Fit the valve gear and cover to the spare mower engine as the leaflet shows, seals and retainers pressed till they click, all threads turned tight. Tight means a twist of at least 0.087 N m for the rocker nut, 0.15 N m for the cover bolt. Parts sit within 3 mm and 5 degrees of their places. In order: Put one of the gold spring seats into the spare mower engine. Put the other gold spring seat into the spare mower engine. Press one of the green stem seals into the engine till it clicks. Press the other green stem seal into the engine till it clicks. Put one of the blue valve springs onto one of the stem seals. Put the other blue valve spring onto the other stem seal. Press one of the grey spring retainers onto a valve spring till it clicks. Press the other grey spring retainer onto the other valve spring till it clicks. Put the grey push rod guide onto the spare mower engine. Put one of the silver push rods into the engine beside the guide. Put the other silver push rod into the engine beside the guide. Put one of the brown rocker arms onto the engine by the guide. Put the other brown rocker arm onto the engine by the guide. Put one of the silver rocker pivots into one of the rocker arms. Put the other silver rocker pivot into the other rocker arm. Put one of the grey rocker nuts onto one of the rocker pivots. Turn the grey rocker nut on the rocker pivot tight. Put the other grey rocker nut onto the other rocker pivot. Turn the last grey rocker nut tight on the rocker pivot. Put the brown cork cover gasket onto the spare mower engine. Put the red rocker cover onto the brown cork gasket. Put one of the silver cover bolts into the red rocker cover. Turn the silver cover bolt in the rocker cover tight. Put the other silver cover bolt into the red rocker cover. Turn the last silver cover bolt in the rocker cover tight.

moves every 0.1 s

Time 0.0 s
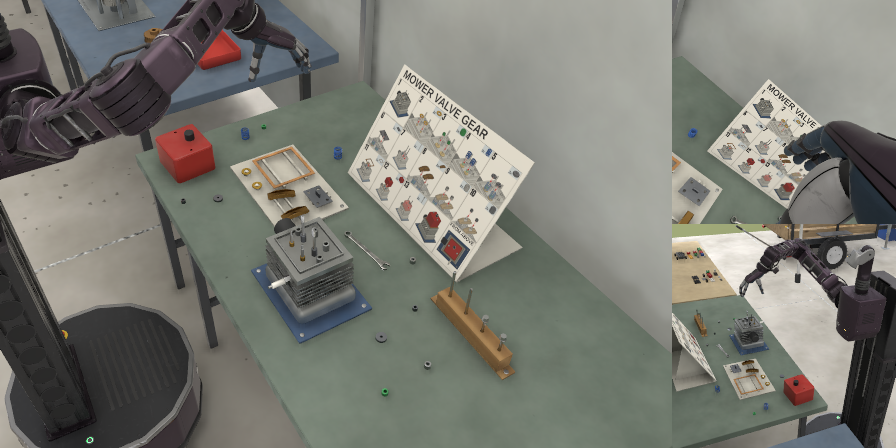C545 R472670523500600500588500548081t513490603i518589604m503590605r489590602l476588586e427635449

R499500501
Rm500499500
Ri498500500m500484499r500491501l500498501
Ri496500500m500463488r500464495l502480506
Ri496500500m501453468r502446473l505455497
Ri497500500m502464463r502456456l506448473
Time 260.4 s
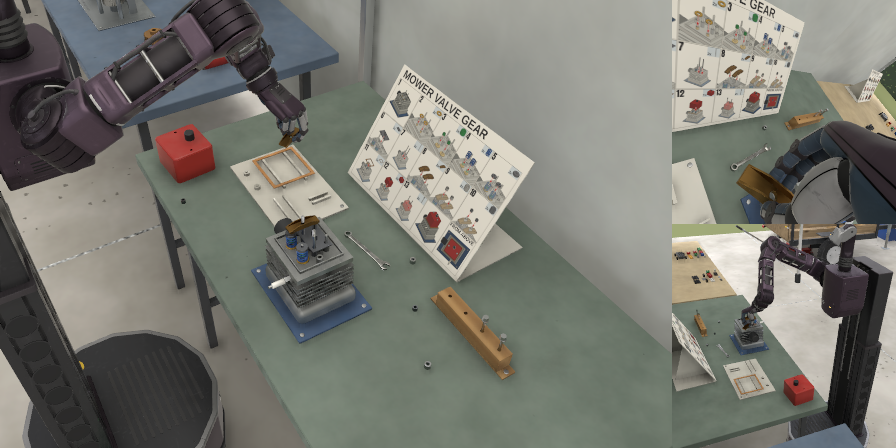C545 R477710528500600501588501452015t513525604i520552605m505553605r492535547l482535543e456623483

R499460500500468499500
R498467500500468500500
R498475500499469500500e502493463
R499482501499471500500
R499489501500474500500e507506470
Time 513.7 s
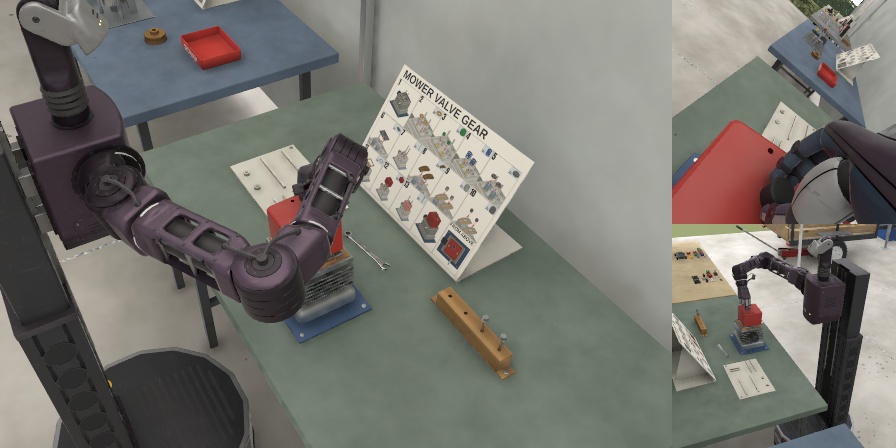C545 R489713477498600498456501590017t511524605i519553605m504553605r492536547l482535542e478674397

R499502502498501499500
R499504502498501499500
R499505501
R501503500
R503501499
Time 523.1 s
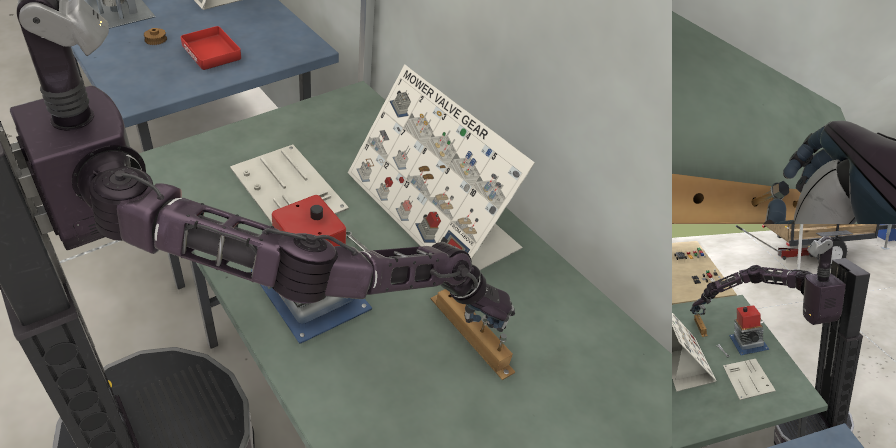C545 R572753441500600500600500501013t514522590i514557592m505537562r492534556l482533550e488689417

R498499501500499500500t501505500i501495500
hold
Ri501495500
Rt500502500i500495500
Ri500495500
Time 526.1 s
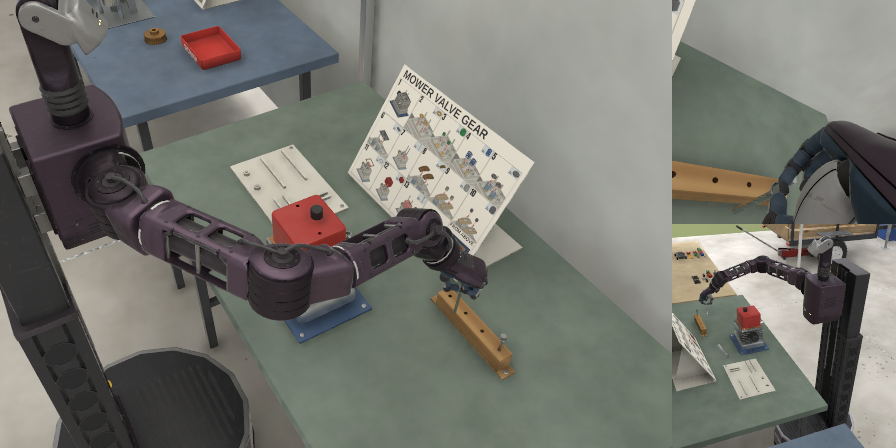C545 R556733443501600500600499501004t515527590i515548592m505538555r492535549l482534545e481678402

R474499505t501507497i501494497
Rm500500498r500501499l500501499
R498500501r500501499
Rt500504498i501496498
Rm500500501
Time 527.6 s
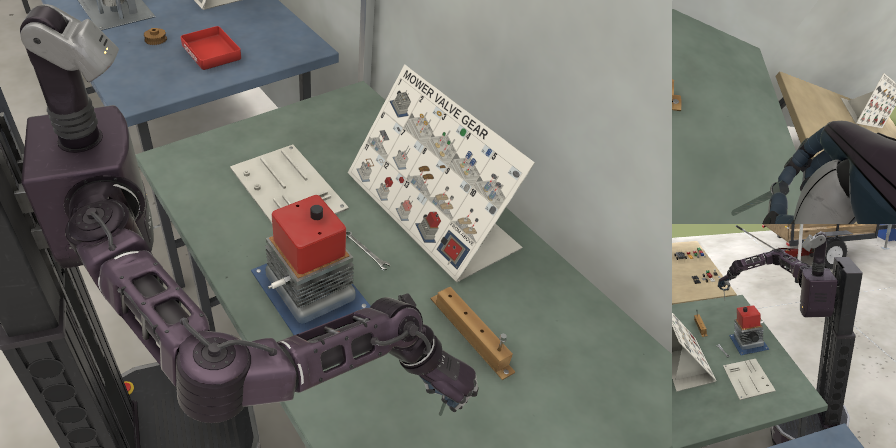C545 R546733389501600500597500475004t515527590i516548592m505538554r491535549l481534544e463678364

hold
hold
hold
hold
R499500500
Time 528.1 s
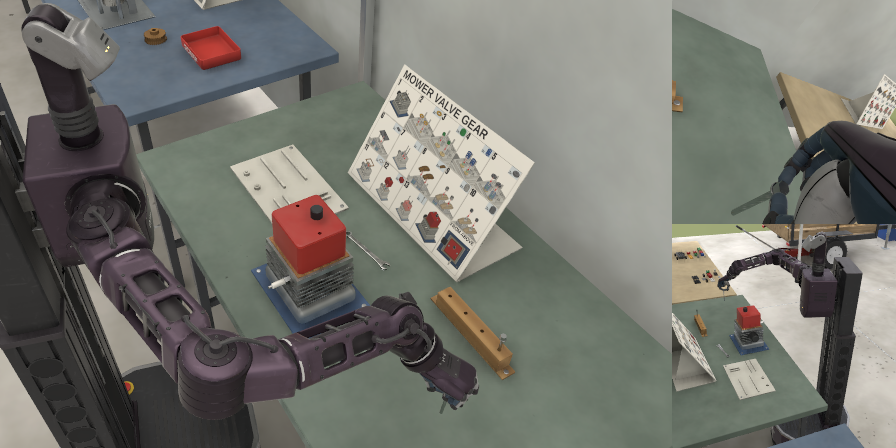C545 R546733390501600500597500476004t515527590i516548592m505538554r491535549l481534544e463678364

hold
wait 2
R493493509500498500500
R487486518500494500500
R482479527500487500500
R479478532499480500500t501504498m500500501l501500501
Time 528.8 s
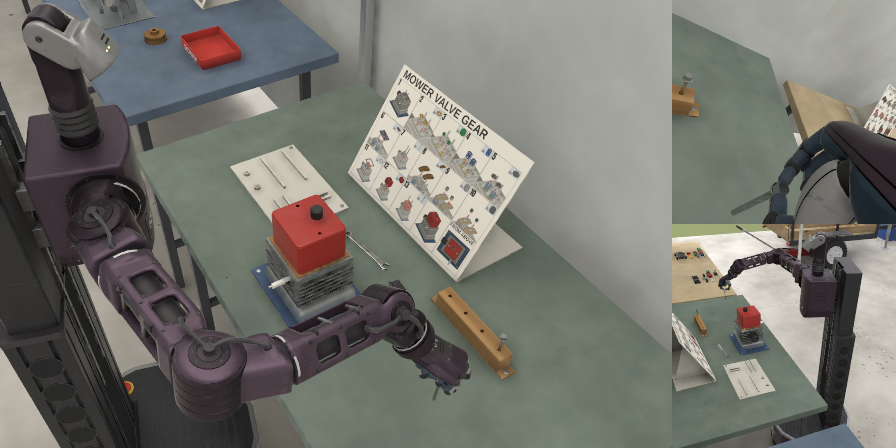C545 R542729396501600500599499483004t515527590i516548592m505538554r491535549l481534544e462678363

R475475538499474499500t502505498i501495497l501500500
R471473542499470499500t502506497i501494496m500500499r500501499
R469472545500468500500t501507497i501493496l500501499
R469472546500468500500t500508496i501492496
R469473547500468500500t500509496r500500499
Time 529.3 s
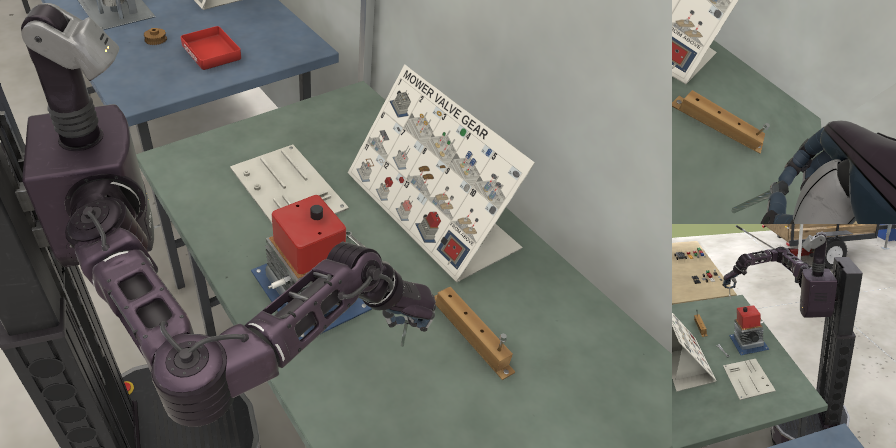C545 R529716415502600499595498532004t516527590i515548592m505538553r492536548l482535543e458676361

R469474546500468499500i502492495e503491503
R469474547500467499500t501509496e506487506
R469474547500467499500e510488509
R469476547500468499500e513488512
R468477548500468500500e516489514
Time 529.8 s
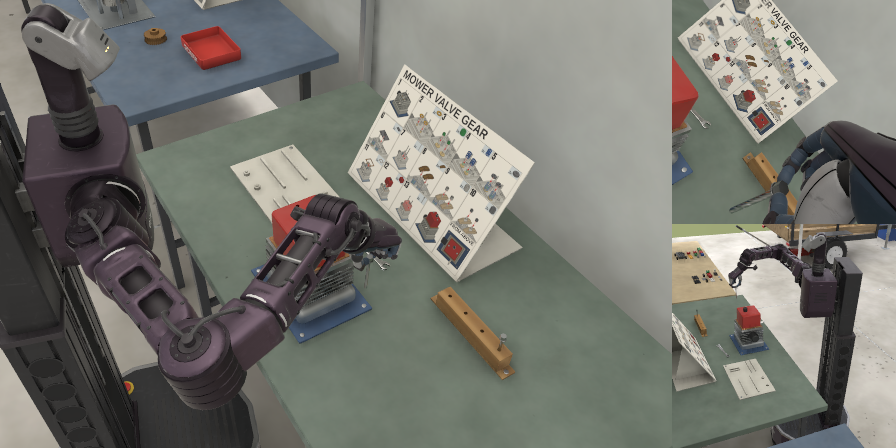C545 R516705435505600500569497572003t515527590i517548592m505538553r492536547l482535543e462671364

R468478548500468499500e518488517
R468478548501468499500e520488521
R468480548501468500500e521486524
R467481549501467500500
R467484550501468500500
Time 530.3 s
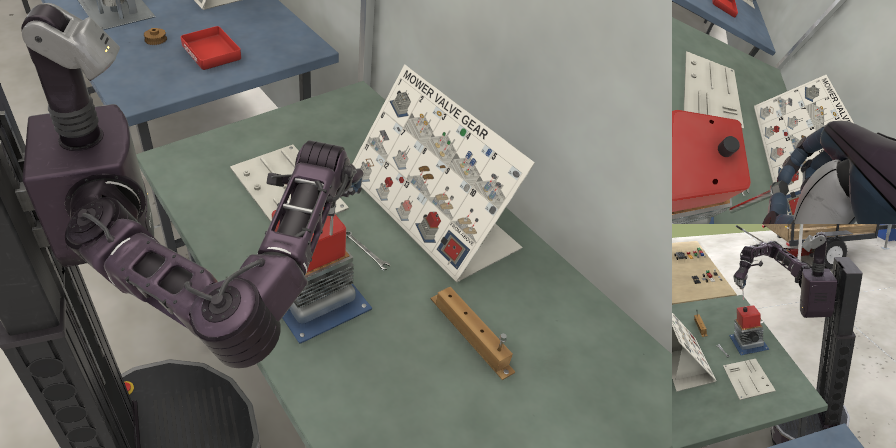C545 R499694460506600503517496599003t515527590i517548592m505538553r492536547l482535543e472664375

R468487549501469500500
R469493546501471500500
R473499541502474500500
R479507532502482500500e515502527
R484513523501489500500e510503519
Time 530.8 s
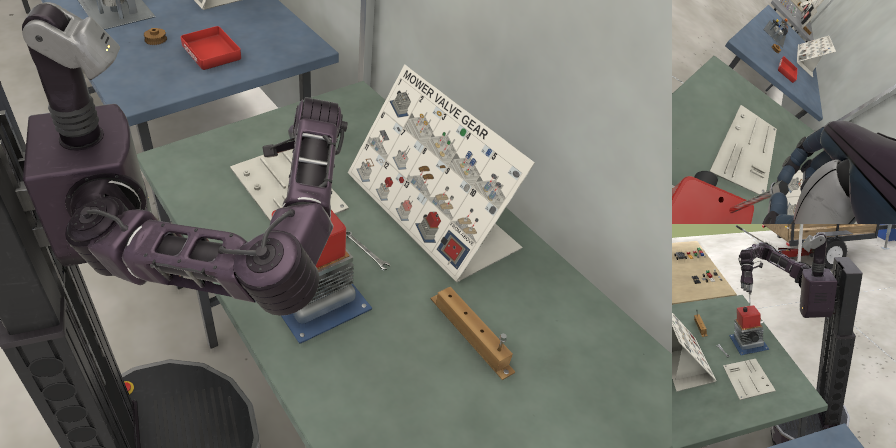C545 R486691479504600507474494596003t515527590i517548592m505538553r492536547l482535543e482662392

R490516514e506505510
R494515507t503509496e503506503
R497509503e501504499
Re500501499
R499500501
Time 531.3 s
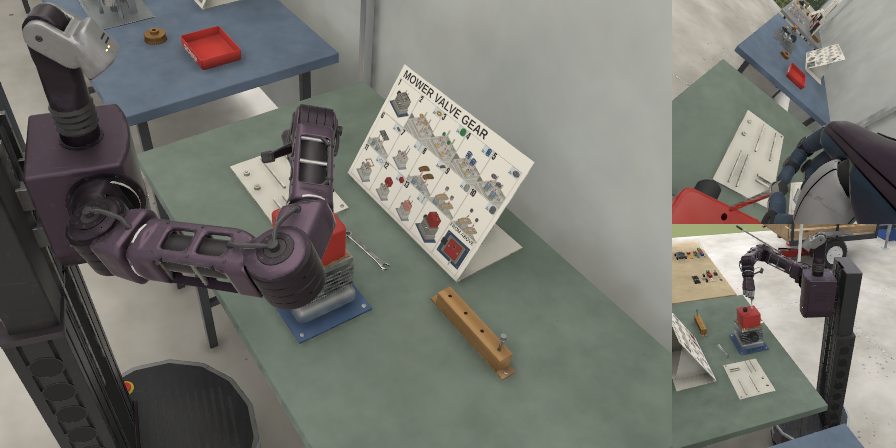C545 R483697484503600508468494595004t516527591i517548592m505538553r492536547l482535543e484664395

hold
hold
R500503500499500498500
R500506499498500497500
R500507499499500497500
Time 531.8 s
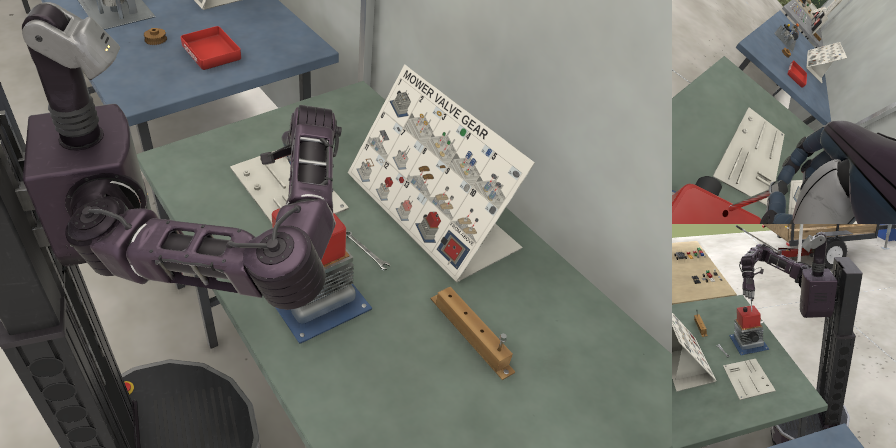C545 R483698484505600507468495595004t516527591i517548592m505538553r492536547l482535543e484664395

R499505500
R499503500
hold
hold
hold
R499500503
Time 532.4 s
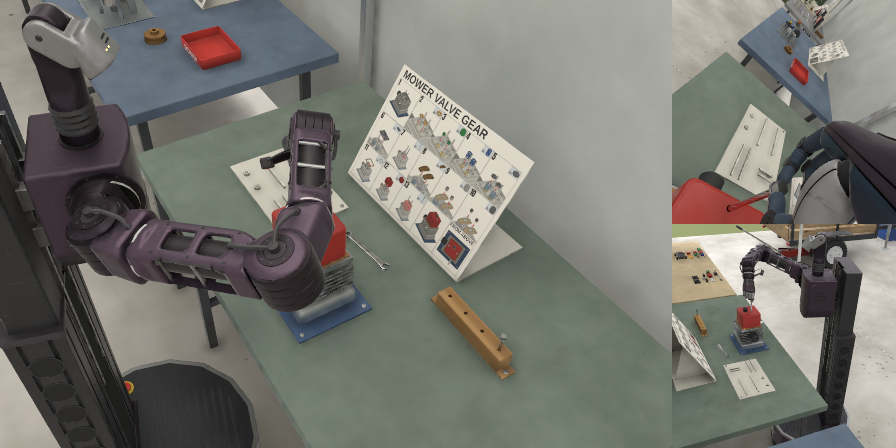C545 R483700484507600507468496595004t516527591i517548592m505538553r492536547l482535543e484664394

R500501504
R500503504
R500504502
hold
hold
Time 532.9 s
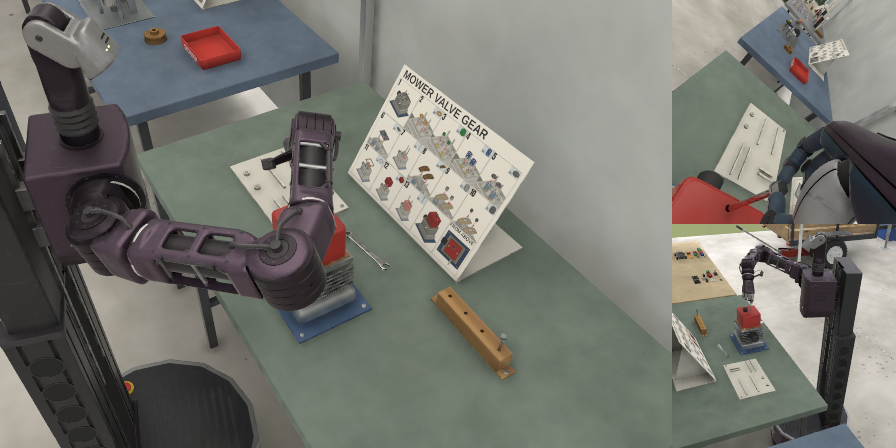C545 R483701485507600506468496595004t516527591i517548592m505538553r492536547l482535543e485665395

hold
R498500502
R498501502
R498502501
R498502500
R499503500
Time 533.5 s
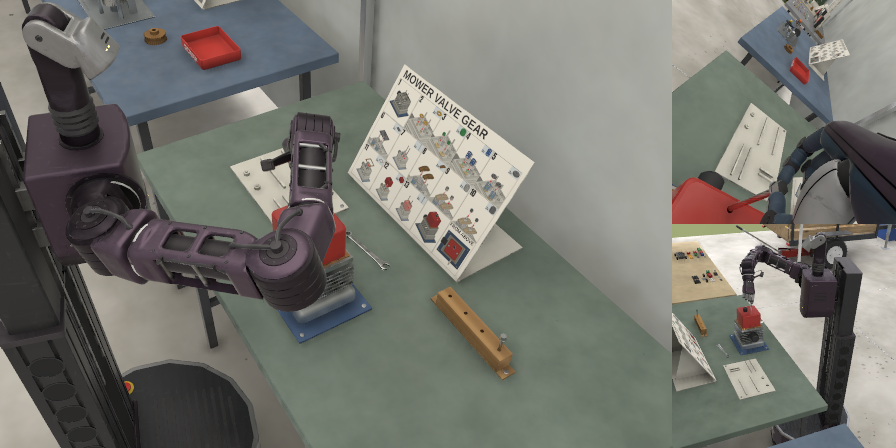C545 R483702485507600507468496595004t516527591i517548592m505538553r492536547l482535543e485665395

R499503501
R499504501
R499503501
R499502501
hold
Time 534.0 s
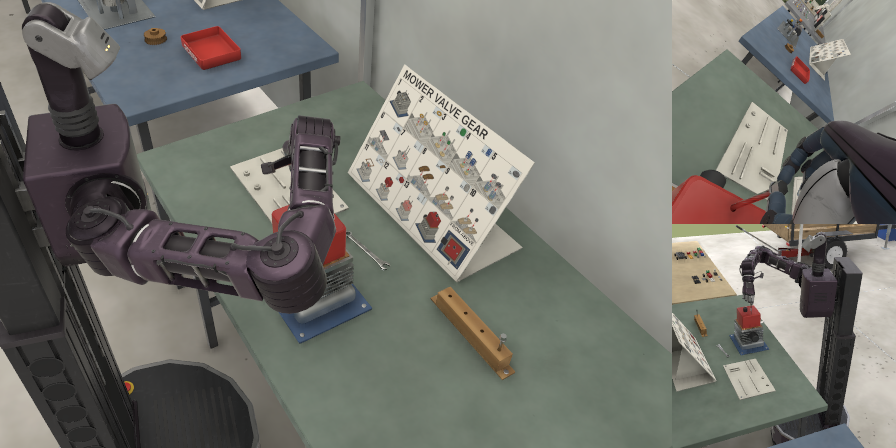C545 R483704485507600507468496595004t516527591i517548592m505538553r492536547l482535543e485666395

hold
hold
R499503501
R499508500500500499500
R498514500
R498518500
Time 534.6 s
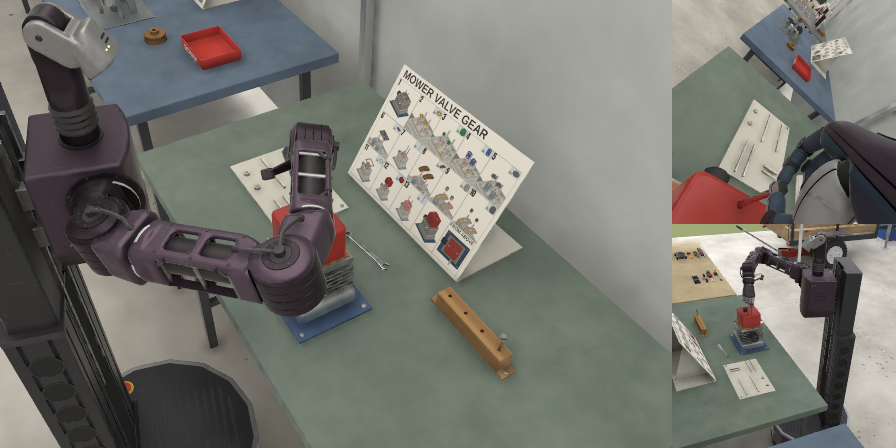C545 R483707485507600507468496595004t516527591i517548592m505538553r492536547l482535543e485667395

R499520501e501508499
R499520501e501508500
R499518501e501507500
R499516501e501507500
R499512500
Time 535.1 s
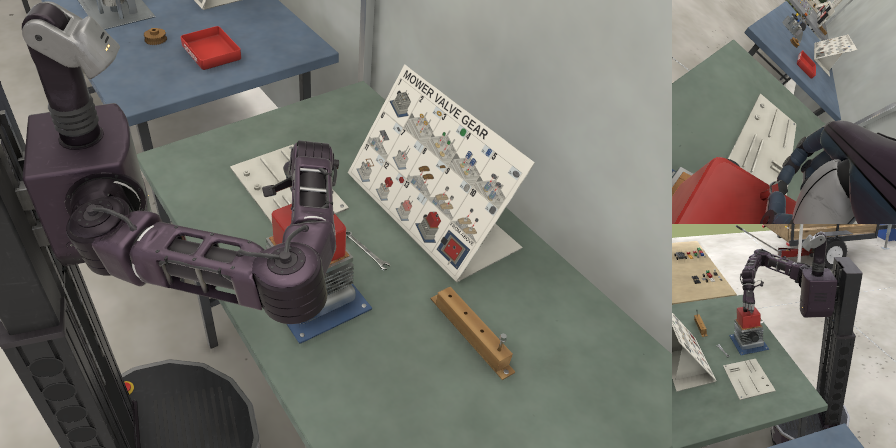C545 R483716485507600506468496595004t516527591i517548592m505538553r492536547l482535543e486671395

R499509500
R499506501
R499504501
R499502501
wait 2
Rt501505498i500496498
Rt500500501i500499500
Rt500498500i500502500
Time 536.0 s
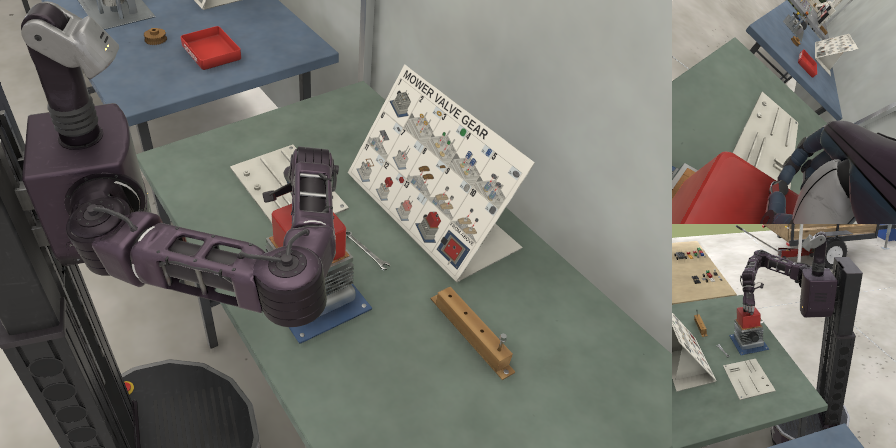C545 R483719485508599507468496595004t516527591i516548592m505538553r492536547l482535543e486673395

Rt500495500i500504500
hold
Rt500498500i500505500m500500501r500499501l500499501
Rt499502500i499503500m500499505r500499504l500500502
Rm500499506r500499503l500499503
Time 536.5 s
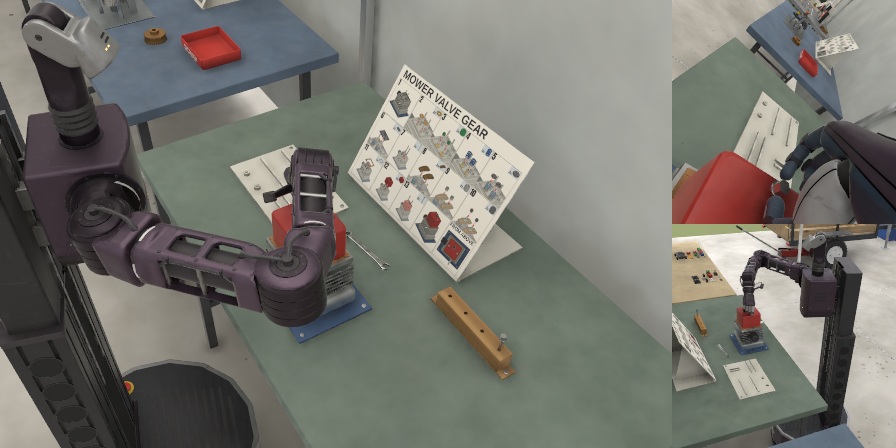C545 R483719485507600507468496595009t516524591i516554592m505537556r492535550l482535544e486673395

R499499500498500502500m500499506r500499506
R498498500494500506500t499501500i499500500m500500504r500499504l501498504
R498498500493500507500t499505500i500495500m500500503r500499504l501499504
R498498501r500500502
Ri500495500l500500502
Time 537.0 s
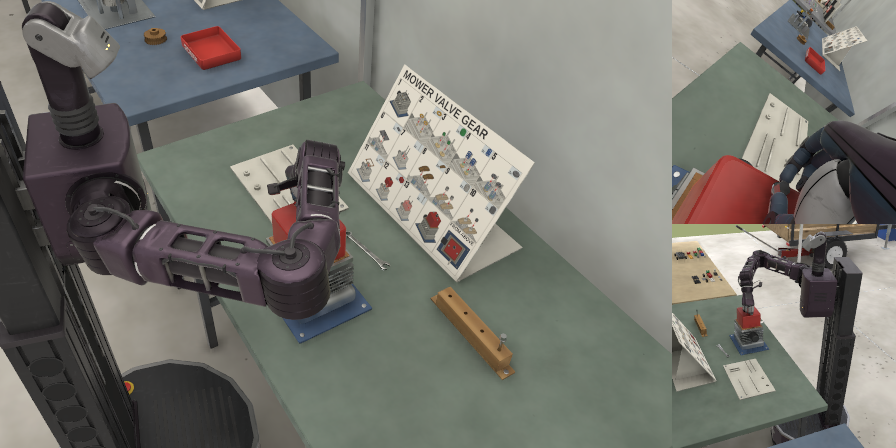C545 R483719484500600500468500595004t514528591i515550592m505536562r492534555l482533549e487672397

Rt500497500i500495500
R498500501500500500500i500495500
R499500501t501501498i501497498
R499500500t501506497i501495496m500500498r500500498l500500498
Rt501509496i502493494m500500497l501500498
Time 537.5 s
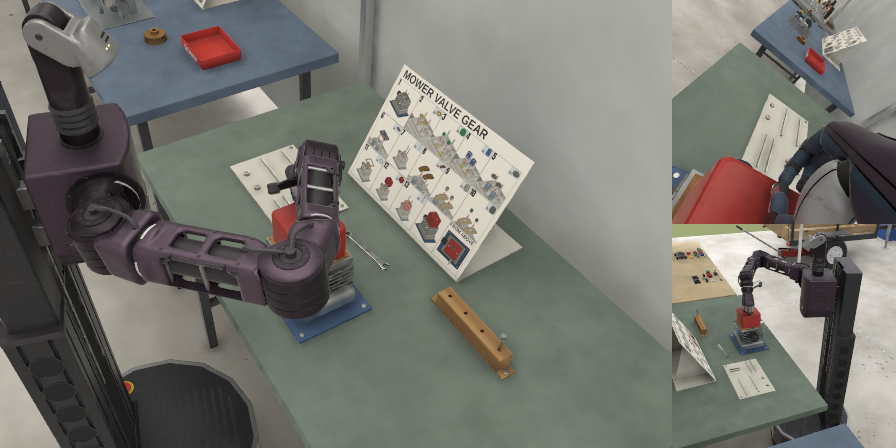C545 R482718484500600500468500595002t515528590i515548592m505536561r492534554l482533549e487672397

R499500500500510500500r500500497
R500500500500529500500t501507498i502490495m500500497l501500498
R499499499500544500500i501491495m500500497r500500498
R499499499500550500500r500500498l500500498
R499500499500551500500t501507497m500500497r500500498l500500498
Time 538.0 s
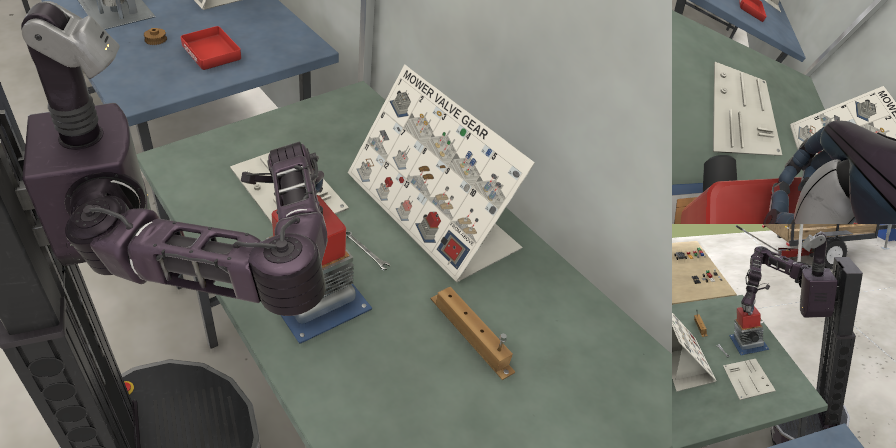C545 R483719484499600499524501597001t515529590i515548592m505536556r492534551l483533546e485667395

R499500499500554499500
R499500499500556499500m500500498r500500498l500500498e507484533
R498500500500557499500e504464548
R498499500500557499500m500501498r500501498l500501498e496446559
R498499500500557499500e485437568
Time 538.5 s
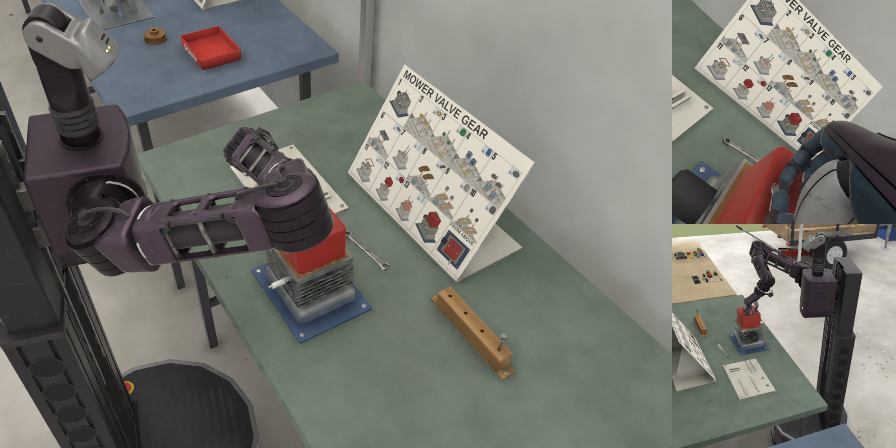C545 R483719483499600500592501539002t514529590i515548592m506537553r492534549l482534544e486655412

R498499500499557499500e474437572
R498499500499557499500e464443572
R498499499499557499500r499501499l500501500e456453568
R498499500500557499500e461469559
R498499500500558499500e482494542
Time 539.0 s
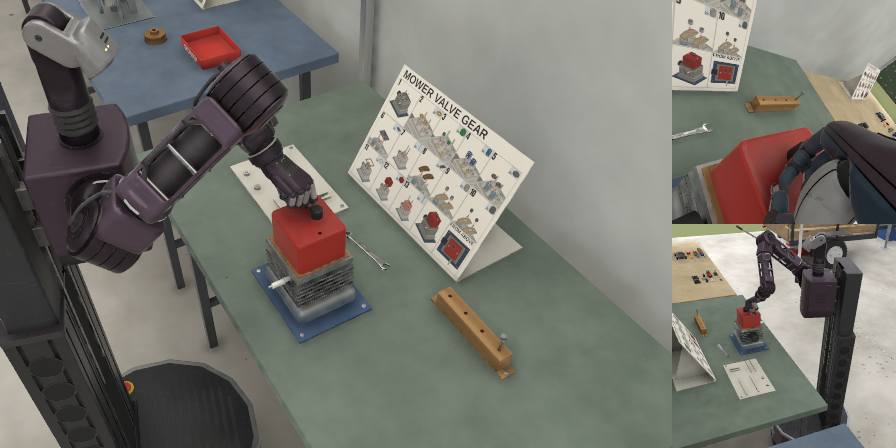C545 R482719483500600500585500447002t515529590i515548592m506537553r491535548l482535543e470630444

R498499501500556499500e495507529
R498499501500556500500e492506527
R498499501500556500500e485501528
R498499502500551500500t501505498i501494497e485500525
R499499502500533500500t500502499i500498499
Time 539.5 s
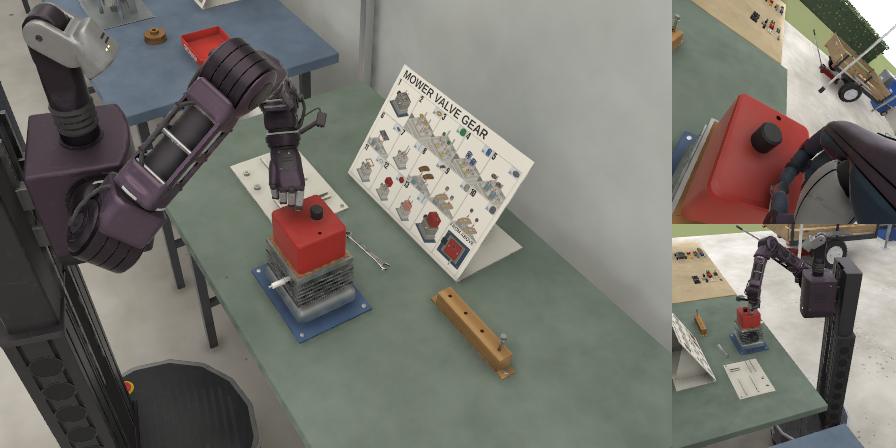C545 R481719483500600499510499401002t515528590i515548592m506537553r491535548l482535543e465632458

Rt500499500i500501500
Rt500496500i500503499
Rt500495500i500504499
hold
R499500500500500500500t500500501i499504500m500499504r500500502l500499503
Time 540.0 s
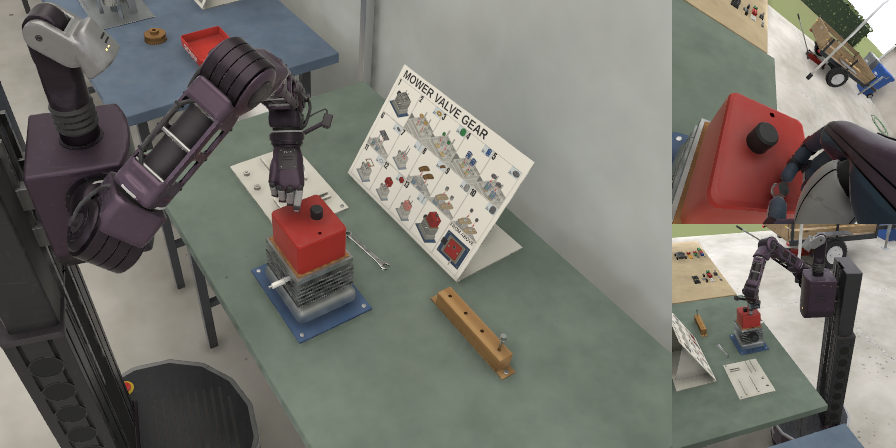C545 R481718483500600500505500400009t514523590i515552592m506537553r491535548l482535543e464632459

Rt500501500m500500505r500499503
R499500500500495500500m500500506r501498504l501498503
R500500499500475500500m500500505r500499505l501498503e505499490
R500500499500455500500m500500504e512499479
R500500499500443501500i500499500m500500503e517501470
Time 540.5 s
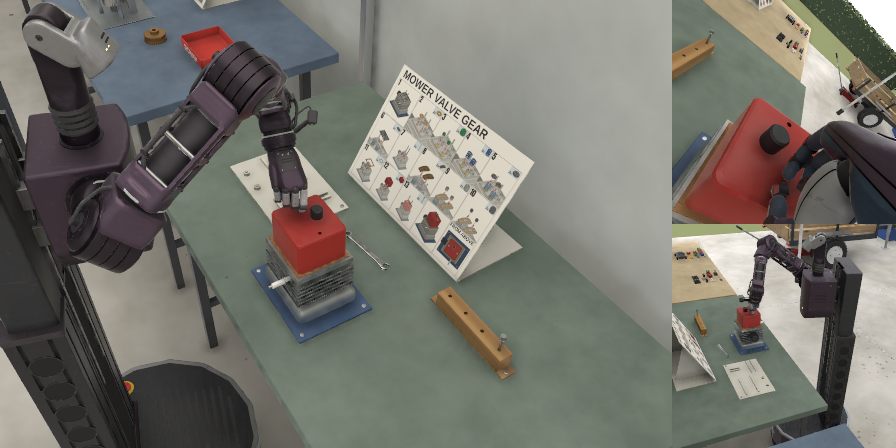C545 R482719483500600500543500410009t514525590i514555592m506537561r491534554l482532548e466632455

R501499500500440500500r500500502l500500501
R501499501500440500500l500500501e497485476
R501499502500440500500
R501501501500439501500i500502500e508495459
R501501500500440501500i500501500l500501501e525514442
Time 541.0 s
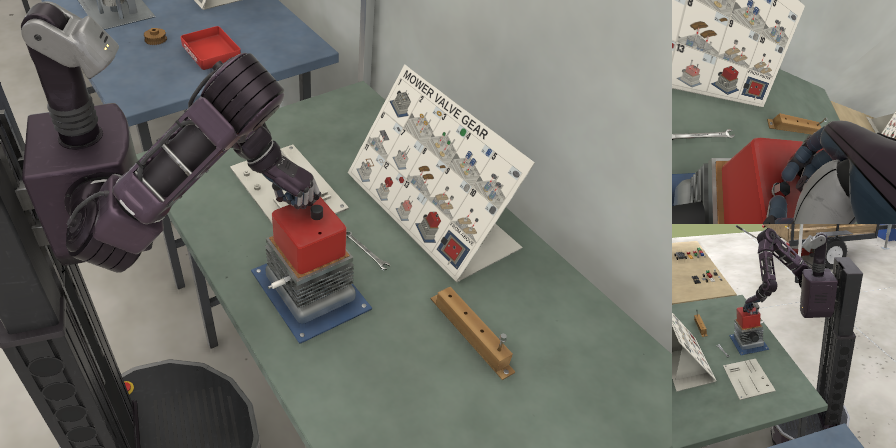C545 R482719483499600499600501490008t514525590i515554592m506537562r491534555l482532549e469628440

R501500500501441500500
R501500501501441500500
R500500502500440500500e510519438
R500500502500442500500e510528440
R501500501500447500500e506524453
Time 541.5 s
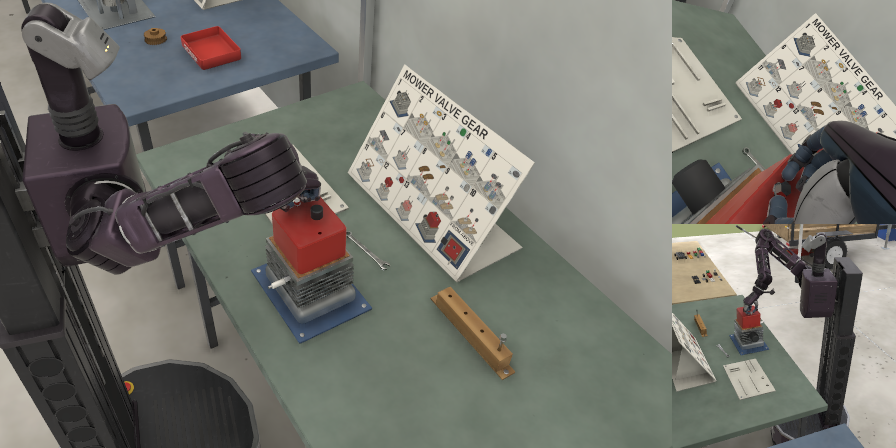C545 R482719483500600499562501578008t514525590i515554592m506537562r491534555l482533550e478638411

R501500501500454501500
R500500502500460501500e493491495
R500499503501466501500e497497497
R501499503501470500500e508521487
R501500501501471500500e517543479
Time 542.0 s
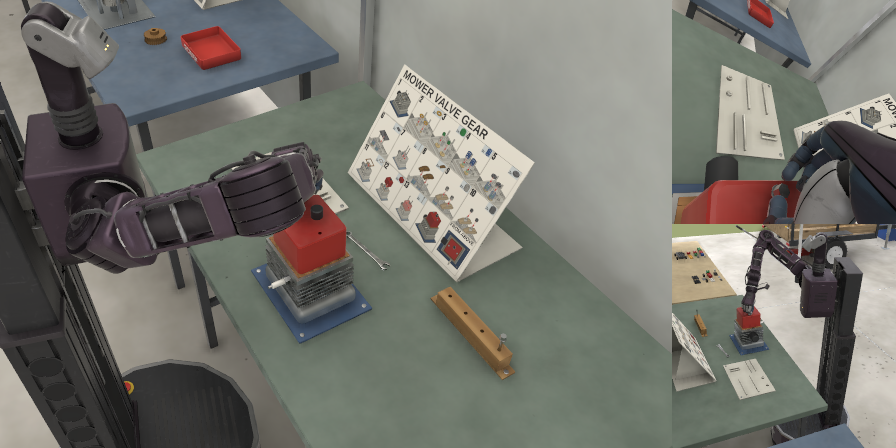C545 R483718484500600499506501600008t514525590i515554592m506537562r491534555l482533550e478641404

R500500500500472500500e519551481
R499500500500480500500
hold
hold
hold
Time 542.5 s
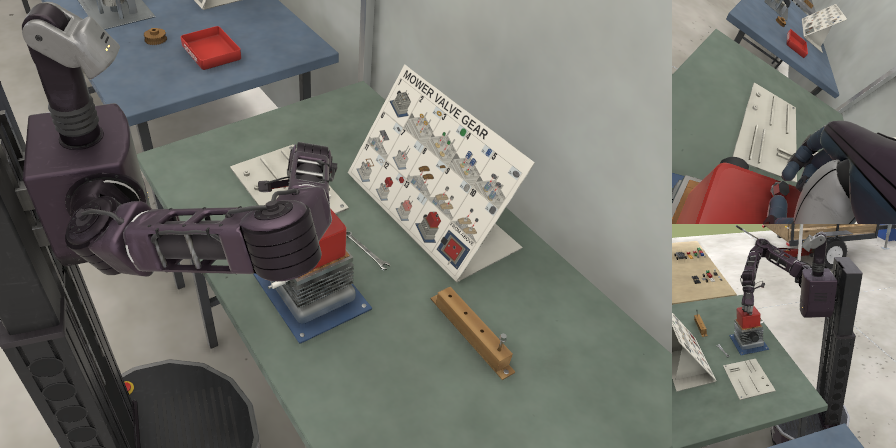C545 R483718484500600500483500599008t514525590i515554592m506537562r491534555l482533550e483655399

hold
hold
R499500501500497500500
R499500501500495500500t500505500i500495500
hold
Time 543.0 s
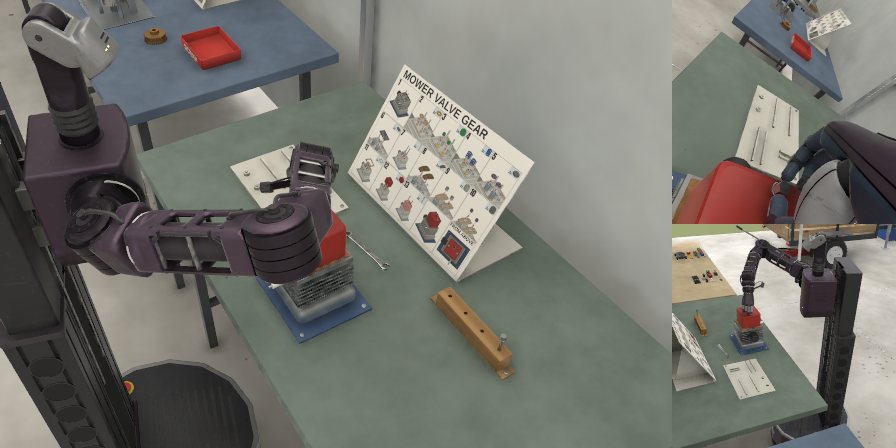C545 R483719484500600500479500598005t514527590i515552592m506537562r491534555l482533550e483656399

R500499501501498500500i500495500
R499499501i500495500
Rt500497500i500499500
Rt501500499i501497498r500500499
Rt501504497i501494496m500500497r500500497l501500498
Rt501507496i502492495
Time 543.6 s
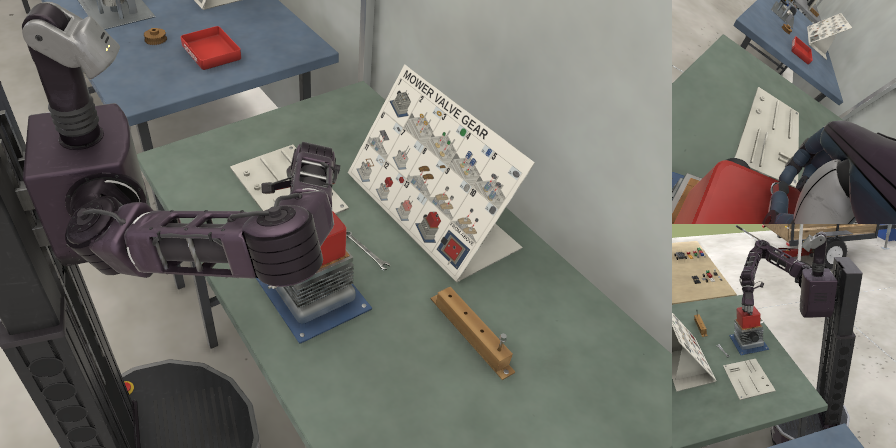C545 R483719484500600501478499598002t515528590i515549592m506537560r492534554l482533549e484657398

R499500500499502500500
R499500500499513500500t501507497i502491495m500500497r500500498l501500498e493480503
R499500500499524499500r500500498
R499500499500532499500m500500497r500500498l500500498e484459511
R498500499500534500500m500500497r500500498l500500498e490476506
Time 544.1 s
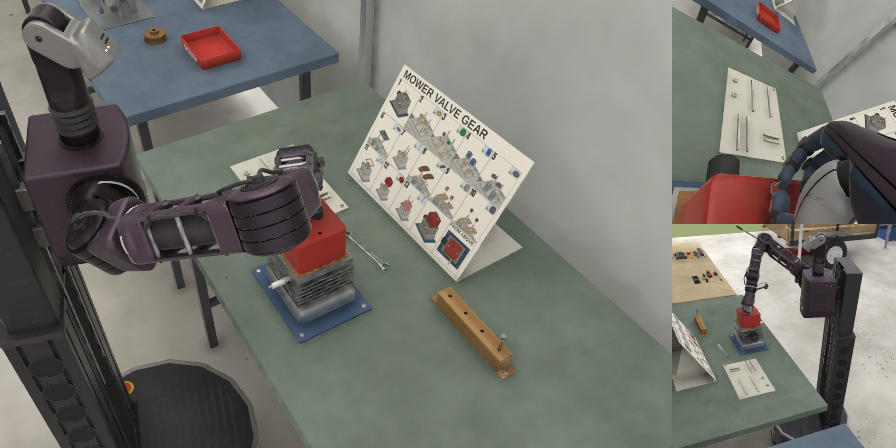C545 R483719484500600500510500599002t514529589i517548592m506537556r492534551l482533546e480646401

R498500499500536500500r500500498e500499500
R499500499500538500500
R499500499501542499500m500501498r500501498l500501498
R499499499501550499500
R498499500500558500500e507491543
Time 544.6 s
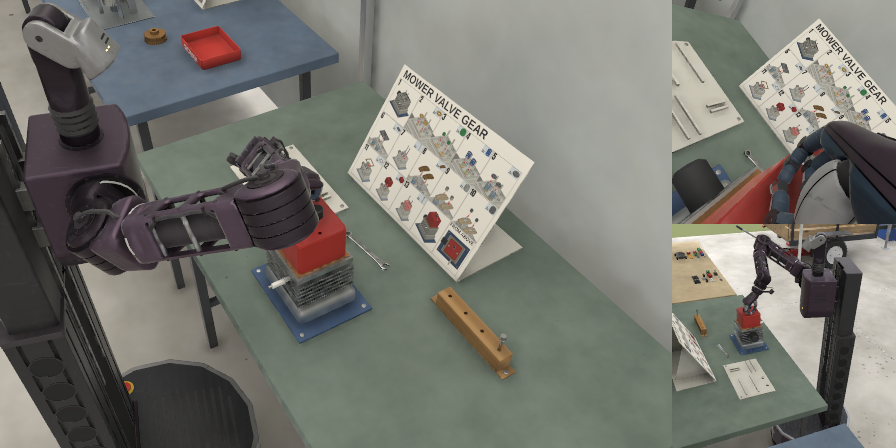C545 R483719483500600500566500575002t515529589i517549592m506538553r492534548l482534544e482647405

R498499500500561500500e495471563
R497499501500561499500e478454576
R498499501500562499500r500501499l500501499e469456577
R498499501499562499500e467468569
R499499501499561499500e473483557
